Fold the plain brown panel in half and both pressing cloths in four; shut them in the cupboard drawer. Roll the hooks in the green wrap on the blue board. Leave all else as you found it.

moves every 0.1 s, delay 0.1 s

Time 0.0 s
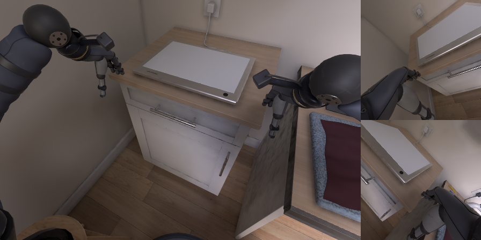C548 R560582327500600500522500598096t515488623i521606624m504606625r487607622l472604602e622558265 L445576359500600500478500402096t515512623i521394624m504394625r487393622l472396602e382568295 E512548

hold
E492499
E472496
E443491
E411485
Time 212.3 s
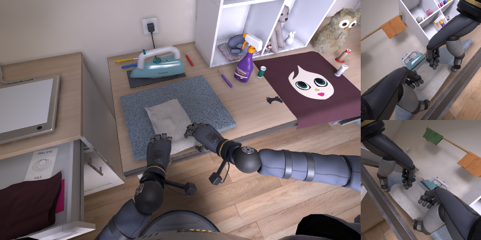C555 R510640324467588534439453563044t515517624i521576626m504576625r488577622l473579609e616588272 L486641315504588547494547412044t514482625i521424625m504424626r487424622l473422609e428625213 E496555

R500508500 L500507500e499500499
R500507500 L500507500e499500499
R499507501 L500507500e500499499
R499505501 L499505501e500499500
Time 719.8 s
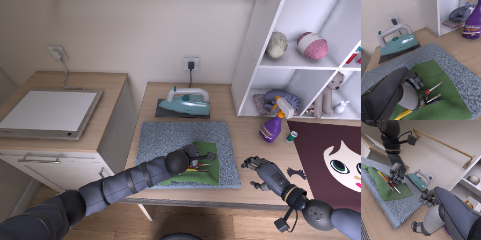C550 R562651310474587542460450577054t515512624i521581625m504581625r487581622l472583609e633572231 L516662328532594492496493400019t516468623i521435625m504433624r487435622l472433609e425617274 E500550

Lt500497500i500502500m500501500r500502500l501502500
L500499502t500496499i500502500m500502500
Lt500495499i500503500m500502500r500498500l500498500
Lt500494498i500504499m500503499
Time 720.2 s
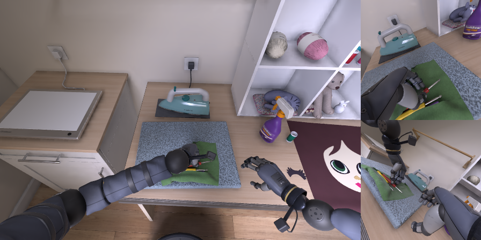C550 R562651310474587542460450577054t515512624i521581625m504581625r487581622l472583609e633572231 L516661328532594492496493400013t516464622i521437624m504435625r487438622l473436609e425617274 E500550

Lt500494498i500504499m500503499r500503500l500503500
Lt499509503i500497501m500500501r500499500l500499500
Lr500499500l500499500
hold
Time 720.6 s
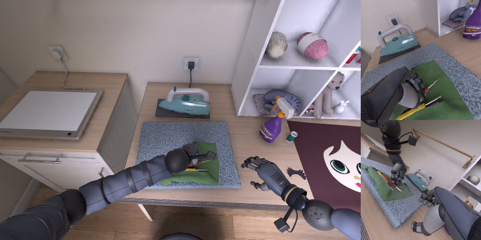C550 R562651310474587542460450577054t515512624i521581625m504581625r487581622l472583609e633572231 L516661328532594492496493400011t515464623i521439625m504436625r487437622l472435609e425617274 E500550

hold
hold
L499500500498500501500m500501500
L498499501496500502500t500499500i500501500r500501500l500501500
L498498502495500502500m500501500
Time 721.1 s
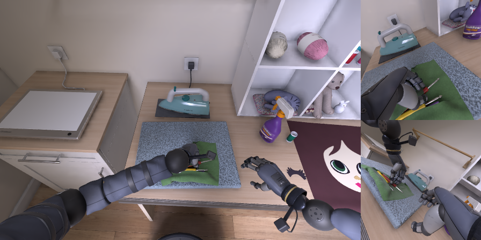C550 R562651310474587542460450577054t515512624i521581625m504581625r487581622l472583609e633572231 L516661328532594491496492400019t515470625i521436625m504436625r487436622l472434609e425617274 E500550

L498498501496500503500t500497500i500503500m500503500r500503500l500503500
L499498500499500503500t501495499i500501500m500501500r500506500l500506500
L500498500502499503500t501490497i500504499m500502499
L500498499503499503500t500499500i500501500m500501500r500505500l501504500
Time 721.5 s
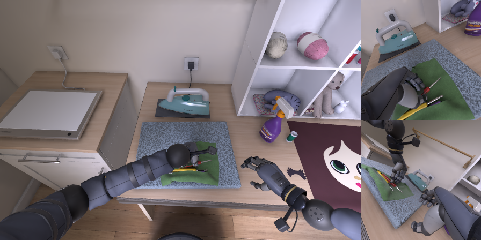C550 R562651310474587542460450577054t515512624i521581625m504581625r487581622l472583609e633572231 L515661328528595487497487401014t515467624i521439625m504438625r487439622l472437609e426616276 E500550

L500499499503499503500t500498500i500502500l501502500
L500499499504499503500t499502501m500502500r500501500
L500499499504499503500t500498500i500504500m500505500r500504500l500504500
L500499499504499503500t500497500r500506500l500505500
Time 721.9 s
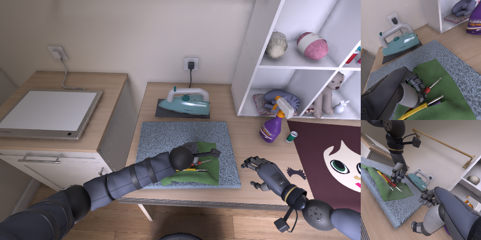C550 R562651310474587542460450577054t515512624i521581625m504581625r487581622l472583609e633572231 L515660329524597492499492400008t515463624i521441625m504440625r487443622l473441609e427616276 E500550

L500499499503499502500i500504500m500505500l500505500
L500499499502500501500t500497500i500504500m500505500r500506500l500505500
Lt500497500i500504500m500505500l500505500
Li500505500m500505500l500504500
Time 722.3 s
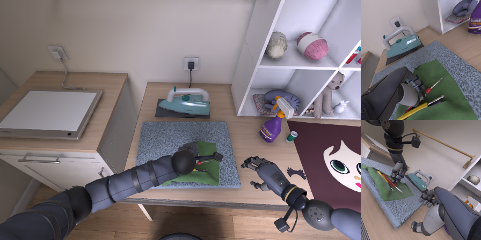C550 R562651310474587542460450577054t515512624i521581625m504581625r487581622l472583609e633572231 L514660328521598497500496400000t515461624i521445625m504446625r487450622l472447609e428617276 E500550

Lt500496501i500505500m500506500
Lt500495500i500506499m500506499
L500500500m500503499
Lt500490497i499507498m500504498
